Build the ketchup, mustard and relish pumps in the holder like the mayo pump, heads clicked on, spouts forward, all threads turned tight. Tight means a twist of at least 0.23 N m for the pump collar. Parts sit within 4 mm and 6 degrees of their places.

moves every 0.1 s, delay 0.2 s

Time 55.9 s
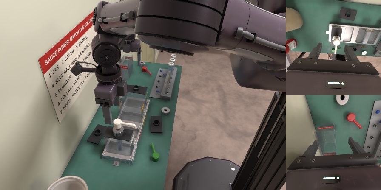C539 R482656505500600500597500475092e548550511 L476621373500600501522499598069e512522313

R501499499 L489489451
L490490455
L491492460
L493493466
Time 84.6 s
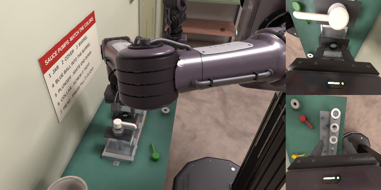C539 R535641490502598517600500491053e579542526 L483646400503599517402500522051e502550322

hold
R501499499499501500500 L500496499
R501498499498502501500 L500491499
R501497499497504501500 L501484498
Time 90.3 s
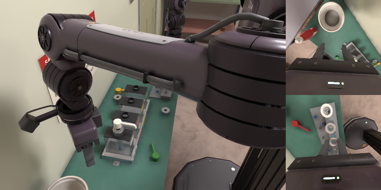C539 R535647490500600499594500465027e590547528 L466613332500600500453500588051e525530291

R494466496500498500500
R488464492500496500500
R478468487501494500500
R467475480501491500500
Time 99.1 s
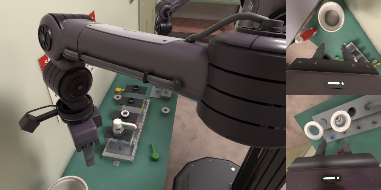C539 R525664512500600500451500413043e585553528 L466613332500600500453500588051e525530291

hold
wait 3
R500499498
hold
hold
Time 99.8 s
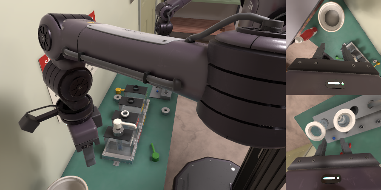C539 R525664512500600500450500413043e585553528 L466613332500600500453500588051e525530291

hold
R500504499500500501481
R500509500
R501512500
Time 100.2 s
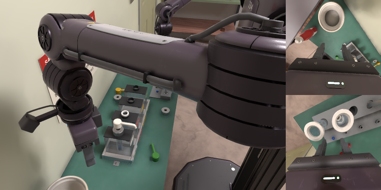C539 R525665512500600500450500413043e585554528 L466613332500600500453500588051e525530291

R501514500
R501512499
R501507499
R501503500e497505499
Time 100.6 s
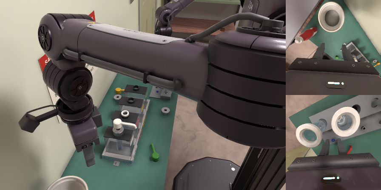C539 R525671512499600500450500413024e583556527 L466613332500600500453500588051e525530291

Re497503499
hold
hold
R501499499500500500485
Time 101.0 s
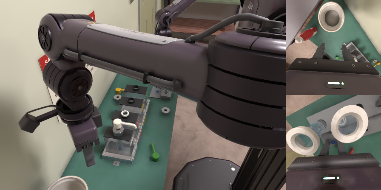C539 R525672512499600500450500413024e583556527 L466613332500600500453500588051e525530290

hold
hold
hold
hold
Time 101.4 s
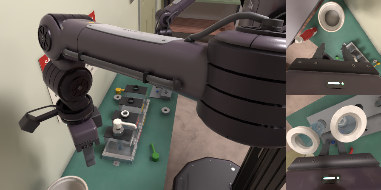C539 R525672512499600500450500413024e582556527 L466613332500600500453500588051e525530290

hold
R501499500
R501493499
R500486498500500500497
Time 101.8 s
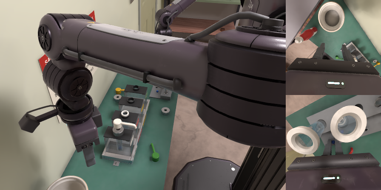C539 R525672512499600500450500413010e582556527 L466613332500600500453500588051e525530290

R499477496
R497470491
R495469481500499500500
R491470471500497500500
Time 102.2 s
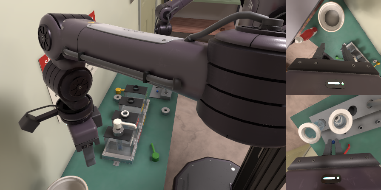C539 R524664511499600500450499413009e585555528 L466613332500600500453500588051e525530291

R485475459500493500500
R481480449500488500500
R480483443500483499500e454495486
R480484440500479499500e450493480
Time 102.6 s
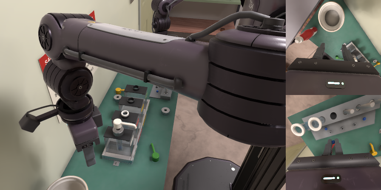C539 R518652493499600500460499408009e577552526 L466613332500600500453500588051e525530291

R480484440500475500500e451492477
R480484441500473500500e451492471
R480485441500472500500e452492466
R480485440500470500500e453486459
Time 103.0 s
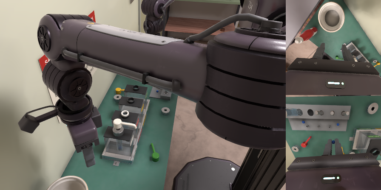C539 R508645467500600500495500400009e556548516 L466613332500600500453500588051e525530290

R479485440500470500500e457480455
R479486441499471501500e462486451
R480489441499472500500e467493450
R480490441500474500500e471494447
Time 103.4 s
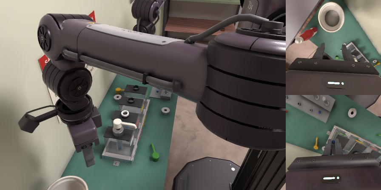C539 R498639440500600500540500408009e537542497 L466613332500600500453500588051e525530290

R481491443500479501500e476495445
R482492447500484501500
R485495455500488500500
R488499462499492500500
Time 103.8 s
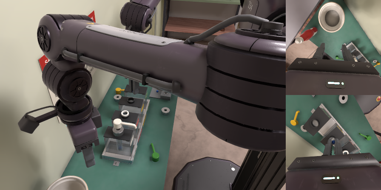C539 R490635418500600500566500424009e528540479 L465613332500600500453500588051e525530290

R490505470499496501500
R493510479
R496510488
R499507494500500500500
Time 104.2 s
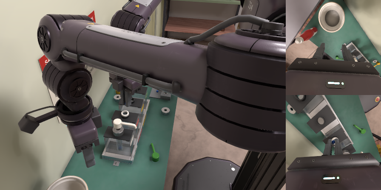C539 R484637401500600500573500432009e523542459 L466613332500600500453500588051e525530291

R501504498
R501501500
hold
hold
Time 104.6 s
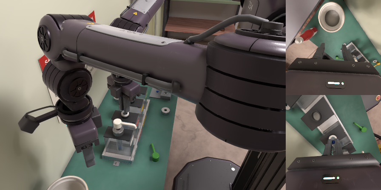C539 R483639399500600500573500432009e523544456 L466613332500600500453500588051e525530291

hold
hold
R502499502
R502499503
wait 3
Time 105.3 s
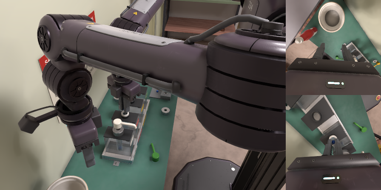C539 R483639399500600500573500432009e523544457 L466613332500600500453500588051e525530290

R501503501
R501506501
R501507500
R501505500
R502503501
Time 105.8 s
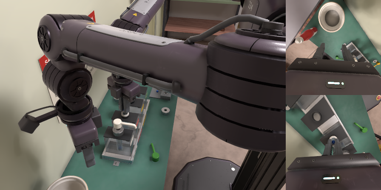C539 R483641400500600500573500432009e523545456 L466613332500600500453500588051e525530290

hold
hold
hold
R501499501500500500515
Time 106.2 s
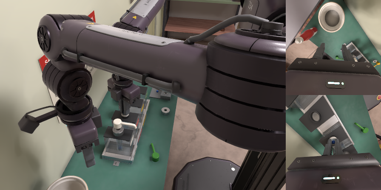C539 R483642400500600500573500432009e523546456 L466613332500600500453500588051e525530290

hold
hold
hold
hold
hold
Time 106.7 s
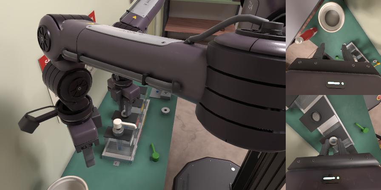C539 R483642400500600500573500432024e523546456 L466613332500600500453500588051e525530290

R502496501
R502490501
R504482504e501489503
R506475507e503482509
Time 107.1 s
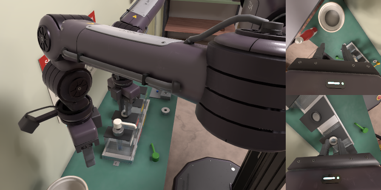C539 R483641400500600500573500432024e523546456 L466613332500600500453500588051e525530290

R509475514e504480515
R515482522500501500500e506480522
R520491530500502500500e508484532
R526499538500502500500e510494540
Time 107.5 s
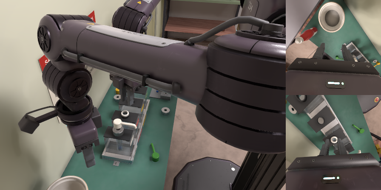C539 R487631405500600500573500431024e525536464 L466613332500600500453500588051e525530290

R529503544500502500500e513499545 L501499501
R530507546500502500500e516501545
R530507546500503500500e519501543
R531507546500503499500e522502541
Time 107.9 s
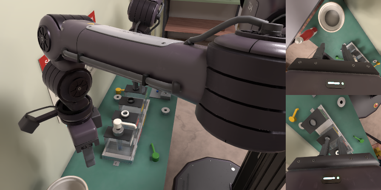C539 R497632421499600500571500429024e529534479 L466613332500600500453500588051e525531291

R531507545500502499500e526504542
R531508546500502500500e530504540
R530508546500503500500e533504537
R530507545e537510537
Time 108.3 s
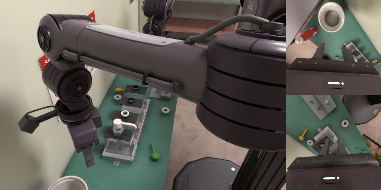C539 R511635441500600499568500427024e540535499 L466613332500600500453500588051e525530290

R528508542500502500500
R525510538501502500500
R521511531501502500500
R516512523
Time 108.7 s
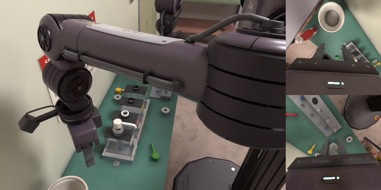C539 R524640462499600499565500424024e561539518 L466613332500600500453500588051e525530290

R511512516
R507509510
R504505506500501500500
hold
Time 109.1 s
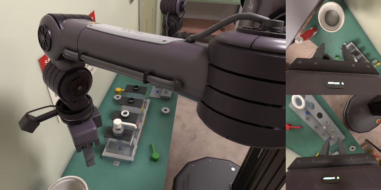C539 R529645469499600500564500423024e569543523 L466613332500600500453500588051e525530291

hold
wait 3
R500500499
hold
hold
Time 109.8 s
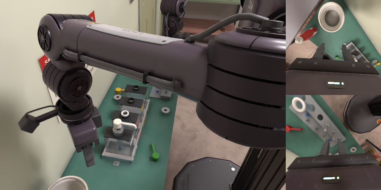C539 R530645470500600500564500423024e569543523 L466613332500600500453500588051e525530291

hold
R501505500
R502511500
R501515500e494512498
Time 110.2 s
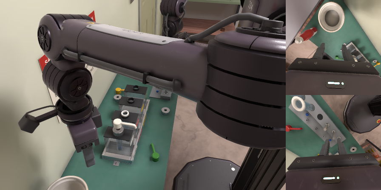C539 R529646470500600500564500423024e569544523 L466613332500600500453500588051e525530291

R501518500e494514498
R501515500
R502509500
R501504500
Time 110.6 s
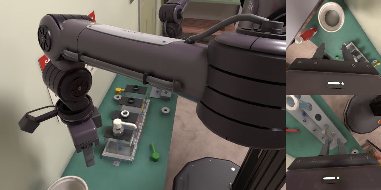C539 R529653470500600500564500423024e567547522 L466613332500600500453500588051e525531291

hold
hold
hold
R501499500500500500476
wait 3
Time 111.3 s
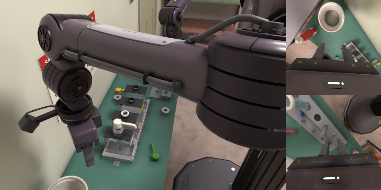C539 R530655469500600500564500423024e567549522 L466613332500600500453500588051e525531291

hold
hold
R501496500
R501490500
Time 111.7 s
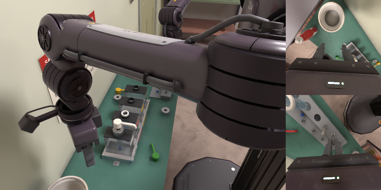C539 R530655469500600500564500423008e567549522 L466613332500600500453500588051e525531291

R500481500
R500472499
R497463497500499500500
R493455494
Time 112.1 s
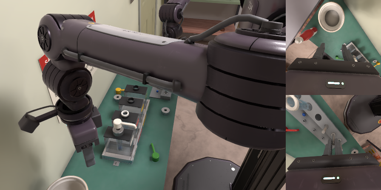C539 R529650469500600500564500423008e568547523 L466613332500600500453500588051e525531291

R486454488500498499500e488476491
R479460482500496499500e476468482
R471470475500495500500e468471476
R465480468500495500500e461474468
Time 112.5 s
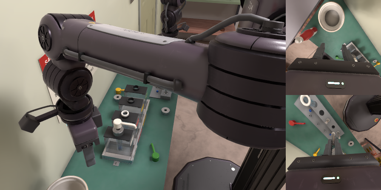C539 R526632466500600499565500424008e568539522 L466613332500600500453500588051e525531291

R463487463500494500500e459477462
R464491462500493501500e461485459
R466493459500493501500
R468493457500493501500
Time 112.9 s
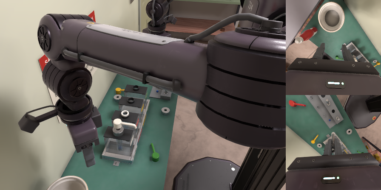C539 R511622453500600500571500430008e552527508 L465613332500600500453500588051e525530291

R470493456499493500500
R473493454499493500500e475498456
R477493453500492501500e478497452
R480493451500492501500e482499451
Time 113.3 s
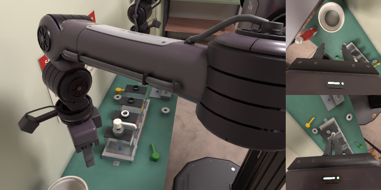C539 R495619434500600500578500438008e537525490 L466613332500600500453500588051e525530290

R484495452499493501500e486501453
R489497457499494501500
R494502466500495501500
R497510475500496500500
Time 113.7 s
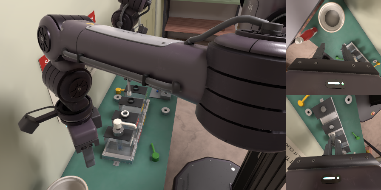C539 R486617413500600500585500447008e529524469 L466613332500600500453500588051e525530290

R499513484500497500500
R500511491
R501506496
hold
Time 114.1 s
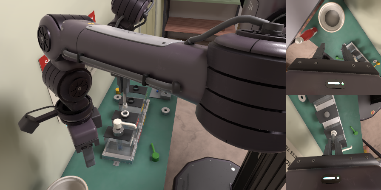C539 R483620400500600500588500453008e527527457 L466613332500600500453500588051e525530291

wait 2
R501499501
hold
R501499502
R502499502
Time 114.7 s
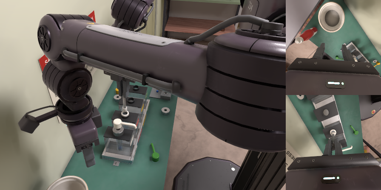C539 R483622399500600500588500453008e526528456 L466613332500600500453500588051e525530291

hold
hold
hold
R501504501
R501508501
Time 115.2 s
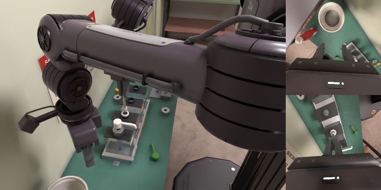C539 R483622399500600500588500453008e526528456 L466613332500600500453500588051e525530291

R501508501
R501506501
R501507500
R502509500
